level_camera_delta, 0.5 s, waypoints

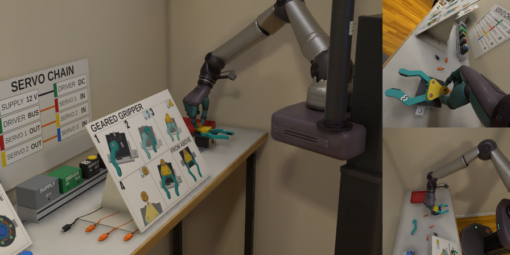R 23 565 1857, 1 100 0, -66 0 -75, 13, tips 15 28 124, 16 66 125, 7 45 62, -10 43 56, -22 41 51. Base. Camera 650, 0 30 95, 100 1 0

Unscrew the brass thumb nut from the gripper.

R500499500501634500505t500496500i499504500m499498508r500498505l500499504 B500500500
